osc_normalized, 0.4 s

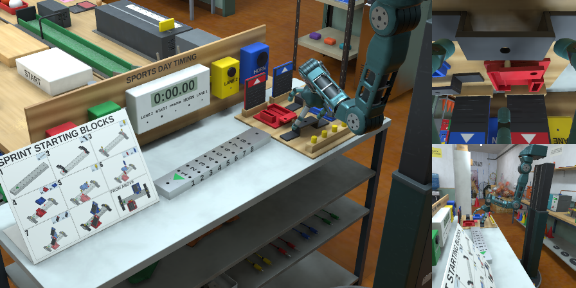R 470 -111 70, 50 -3 -86, 48 84 25, 123, tips 0 -69 153, 61 35 152, -61 35 152. Base. Camera -809 1355 1132, 65 -54 -53, -64 -77 0

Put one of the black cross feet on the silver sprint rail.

[0.008, 0.005, -0.066, 0.000, 0.002, -0.014, -0.42, 0.000, -0.031, 0.000, -0.008, -0.007, -0.001, 0.046, -0.030, 0.000, 0.000, 0.000, 0.000]
